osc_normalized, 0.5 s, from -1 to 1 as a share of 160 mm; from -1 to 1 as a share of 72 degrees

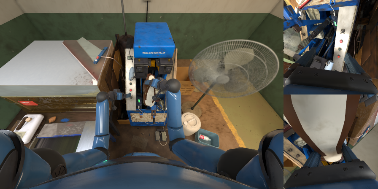R 572 -64 1110, 62 42 -66, 2 84 54, 66. L 582 142 984, 60 -43 -67, 37 90 -25, 94. Head 0 54. Camera 104 0 1645, 58 0 -81, 0 -100 0

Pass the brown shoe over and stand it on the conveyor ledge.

[-0.089, 0.144, -0.023, 0.284, 0.055, 0.005, -0.21, -0.225, -0.004, 0.207, -0.256, 0.087, 0.089, -0.99, 0.000, 0.000]
